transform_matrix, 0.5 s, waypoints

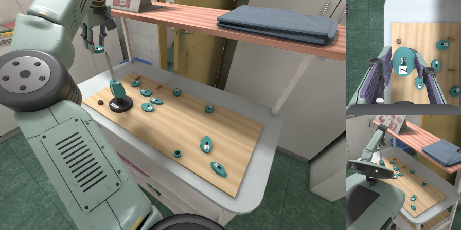R 756 433 332, 17 42 -89, 92 -38 0, 40. Base. Head 13 44. Camera 236 18 537, 70 16 -69, 22 -97 0
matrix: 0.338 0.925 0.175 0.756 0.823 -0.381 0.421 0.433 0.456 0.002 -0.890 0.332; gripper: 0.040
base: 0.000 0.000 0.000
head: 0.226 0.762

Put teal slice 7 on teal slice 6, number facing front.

matrix: 0.341 0.925 0.168 0.781 0.825 -0.380 0.418 0.422 0.450 -0.004 -0.893 0.325; gripper: 0.035
